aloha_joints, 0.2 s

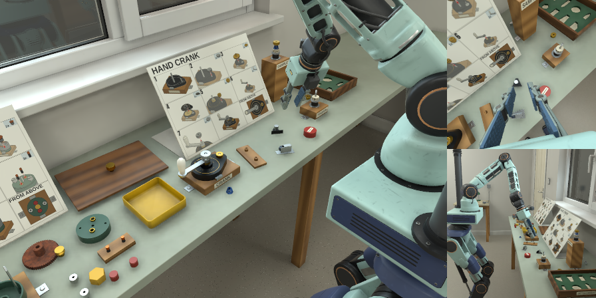R joints -27 48 -58 128 108 34 90, 493 -191 877, 43 -19 -89, -37 -93 2, 34. Torso joints 366. Camera -155 601 1418, 64 -50 -58, -64 -77 -3
[-0.474, 0.838, -1.016, 2.241, 1.890, 0.602, 1.565, 0.25, 0.366]

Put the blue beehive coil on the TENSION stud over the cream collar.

[-0.601, 0.807, -1.017, 2.331, 1.960, 0.587, 1.505, 0.25, 0.365]
